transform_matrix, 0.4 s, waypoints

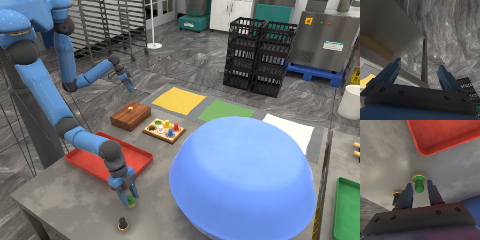R 553 -600 39, 26 -21 -94, 63 78 0, 38. L 387 331 34, 37 6 -93, -17 98 0, 94. Base. Camera 749 -1204 846, -1 82 -58, 100 1 1
right matrix: -0.734 0.628 0.258 0.553 0.592 0.778 -0.211 -0.600 -0.333 -0.002 -0.943 0.039; gripper: 0.038
left matrix: -0.913 -0.174 0.370 0.387 -0.161 0.985 0.065 0.331 -0.375 0.000 -0.927 0.034; gripper: 0.094
base: 0.000 0.000 0.000

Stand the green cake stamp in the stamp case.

right matrix: -0.741 0.618 0.263 0.553 0.580 0.786 -0.213 -0.600 -0.338 -0.005 -0.941 0.035
left matrix: -0.918 -0.162 0.361 0.388 -0.151 0.987 0.060 0.331 -0.366 0.001 -0.931 0.033
base: 0.000 0.000 0.001
